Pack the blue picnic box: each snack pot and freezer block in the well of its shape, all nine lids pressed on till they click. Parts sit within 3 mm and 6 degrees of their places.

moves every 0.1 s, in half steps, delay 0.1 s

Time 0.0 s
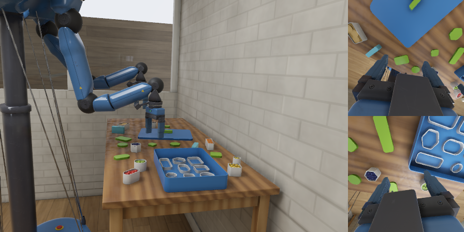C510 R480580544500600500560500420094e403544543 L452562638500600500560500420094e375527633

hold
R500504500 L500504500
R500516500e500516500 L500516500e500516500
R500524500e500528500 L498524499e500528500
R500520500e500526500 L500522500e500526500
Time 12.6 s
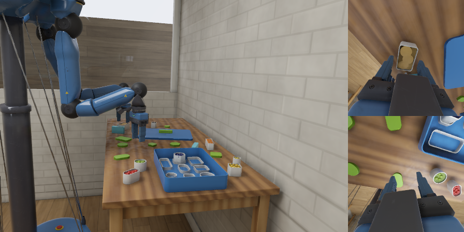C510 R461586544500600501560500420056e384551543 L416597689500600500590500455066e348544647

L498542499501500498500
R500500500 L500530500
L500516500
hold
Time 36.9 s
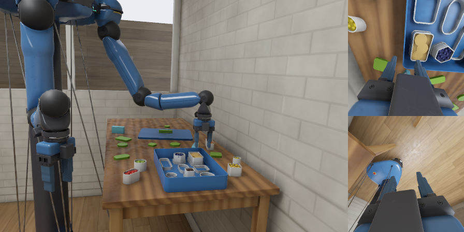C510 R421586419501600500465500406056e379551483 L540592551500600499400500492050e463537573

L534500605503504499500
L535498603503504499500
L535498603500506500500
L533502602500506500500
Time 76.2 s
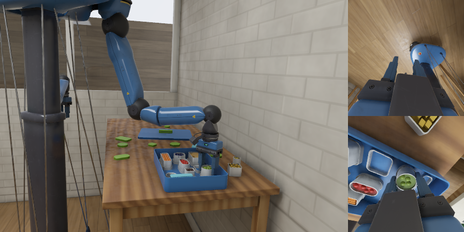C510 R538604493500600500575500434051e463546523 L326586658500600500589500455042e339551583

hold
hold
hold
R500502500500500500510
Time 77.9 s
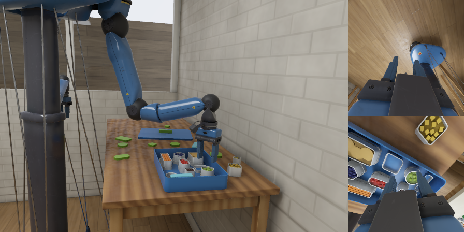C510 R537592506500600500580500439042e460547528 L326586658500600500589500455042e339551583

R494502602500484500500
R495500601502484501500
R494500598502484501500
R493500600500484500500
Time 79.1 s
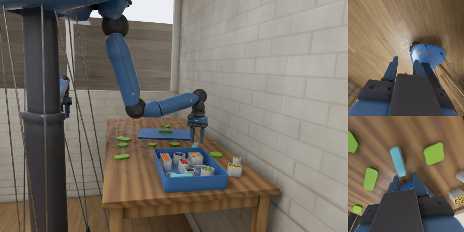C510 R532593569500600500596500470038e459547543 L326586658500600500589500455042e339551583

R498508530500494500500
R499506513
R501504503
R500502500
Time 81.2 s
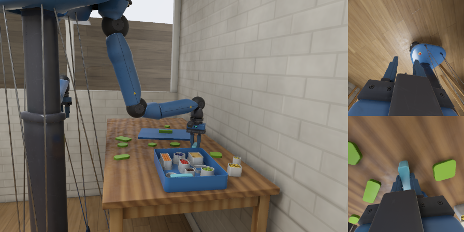C510 R532603575500600500596500474023e459547544 L326586658500600500589500455042e339551583

hold
R501474498
R501448494500502500500
R501432474500508500500
R500428450500516500500
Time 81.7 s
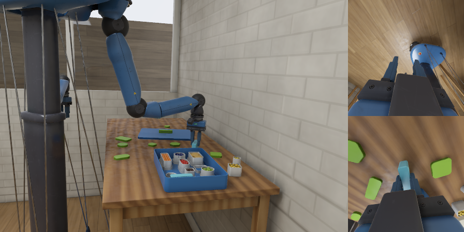C510 R532596574500600500596500472023e459547543 L326586658500600500589500455042e339551583

R502444426500524500500
R504466408499530502500
R504486399499532502500
R503496394498534499500
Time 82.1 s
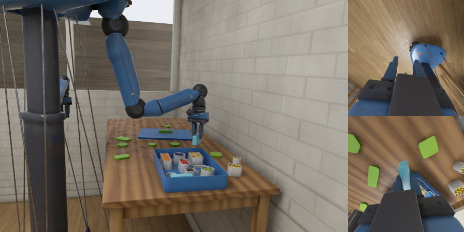C510 R533585557500600501589500455023e458548538 L326586658500600500589500455042e339551583

R503500394498534499500
R503498394500534500500
R503500394499534502500
R503500394497534501500
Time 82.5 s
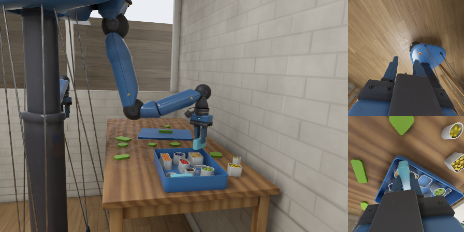C510 R534585534500600501574501433023e457548533 L326586658500600500589500455042e339551583

R503500394498534499500
R505498395498534499500
R505500395498534499500
R503500394498534499500
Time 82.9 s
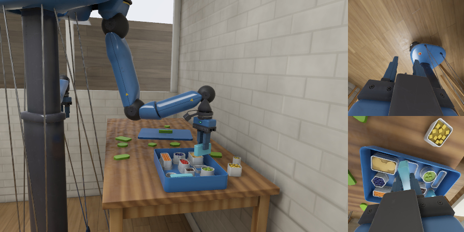C510 R535585511500600501555500416023e460547528 L326586658500600500589500455042e339551583

R504500397499534502500
R505500399499534502500
R504502408498530499500
R502502422498524499500
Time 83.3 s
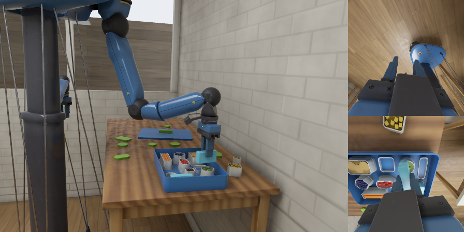C510 R536585488500600501532501405023e466544520 L326586658500600500589500455042e339551583

R501504444498518499500
R501506463498512499500
R501506483500506500500
R500506496
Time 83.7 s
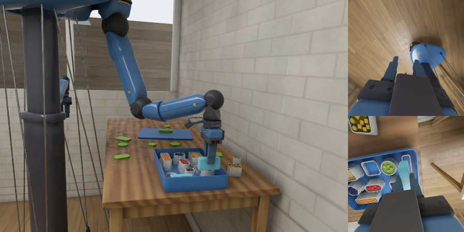C510 R536587477500600500520500402023e468543516 L326586658500600500589500455042e339551583

R500506500
hold
hold
hold
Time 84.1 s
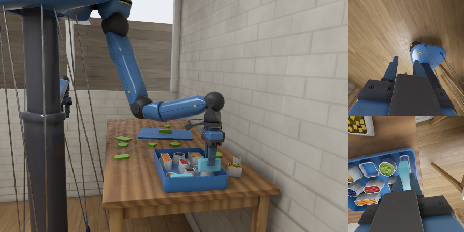C510 R536588477500600500520500402023e468543516 L326586658500600500589500455042e339551583

R502524501
R502550501498500499500
R500554500
R500546500
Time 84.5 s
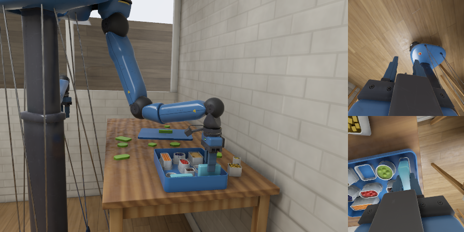C510 R537596477500600500520500402023e467543516 L326586658500600500589500455042e339551583

R500536500
R500526500
R500514500
hold
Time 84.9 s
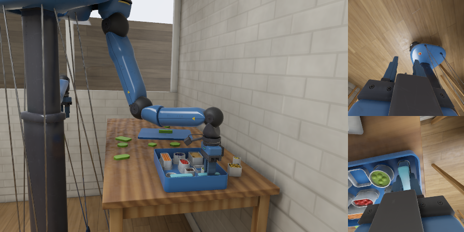C510 R537602477500600500520500402023e467543516 L326586658500600500589500455042e339551583

hold
hold
R500502500500500500510
R500502500500500500507
hold
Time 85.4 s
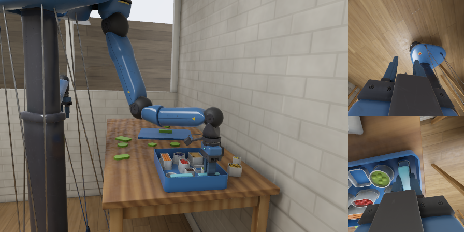C510 R537602477500600499520499402025e467543517 L326586658500600500589500455042e339551583

hold
R500486500
R502460501
R517450516500504500500
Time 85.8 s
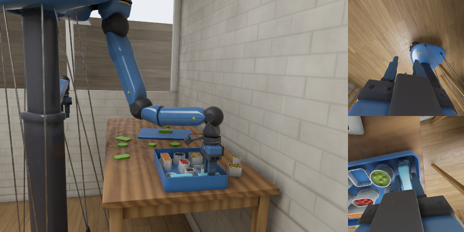C510 R537599477500600499520499402030e467543517 L326586658500600500589500455042e339551583

R542458543500510500500
R565474562500512500536
R576490571502514501500
R577500574502516501500
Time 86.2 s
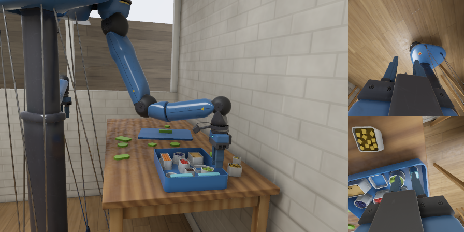C510 R549593489500600500511500401030e475540519 L326586658500600500589500455042e339551583

R576502571500516500500
R569502566500514500500
R560504557501512498500
R544510544501508498500
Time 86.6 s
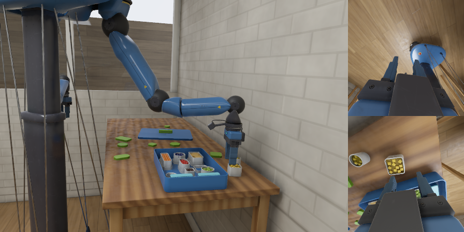C510 R564594504500600499500499400066e487534522 L326586658500600500589500455042e339551583

R529514528501504498500
R516512514501502498500
R506508505
hold
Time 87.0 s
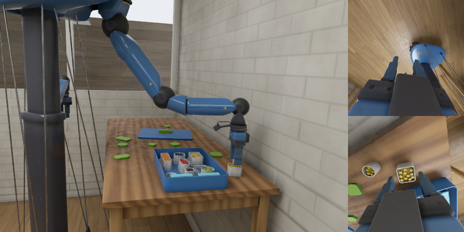C510 R569596508500600500498500400066e490532523 L326586658500600500589500455042e339551583

hold
R498500499
hold
hold
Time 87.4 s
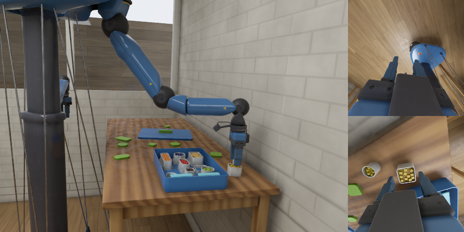C510 R569596508500600500498500400066e490532523 L326586658500600500589500455042e339551583

R499520497500502500500
R497540497
R497540497499502502500
R499530497
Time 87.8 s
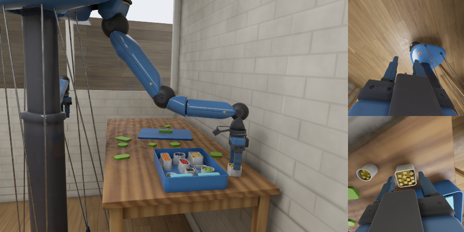C510 R568603507500600500497500400066e491531523 L326586658500600500589500455042e339551583

R500516500
hold
hold
R500500500500500500460
R500500500500500500460
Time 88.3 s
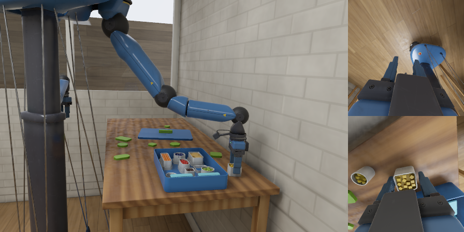C510 R568605507499600499497499400066e492531523 L326586658500600500589500455042e339551583

R500500500500500500460
hold
hold
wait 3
R500498500500500500460
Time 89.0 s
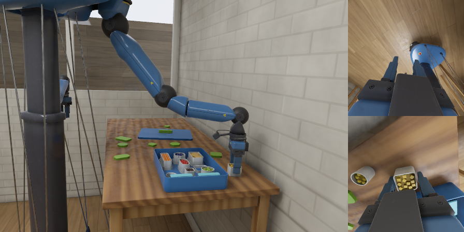C510 R568605507499600499497499400052e492531523 L326586658500600500589500455042e339551583

R500498500500500500490
R500500500500500500490
R498500499500500500490
hold
hold
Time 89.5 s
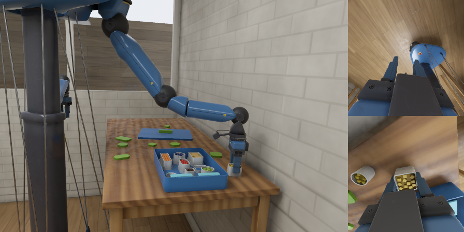C510 R568605507499600499497499400051e492531523 L326586658500600500589500455042e339551583

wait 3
R497476501
R495452502
R481434503501496498500
R463428505502492501500
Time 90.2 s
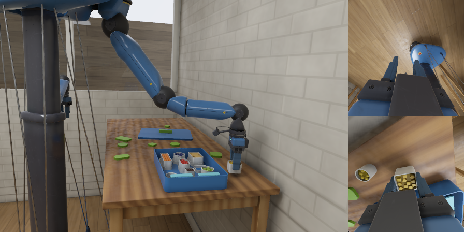C510 R567598508500600499497499400051e488534524 L326586658500600500589500455042e339551583

R437442509502488501500
R421462511500484500500
R411482513500482500500
R410494515501482503500
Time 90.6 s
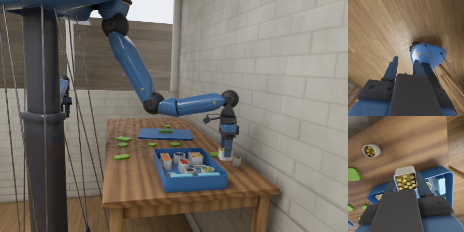C510 R553587509501600500507500400051e473542526 L326586658500600500589500455042e339551583

R419502514501484503500
R432506511502486501500
R451510507500490500500
R470510504500494500500
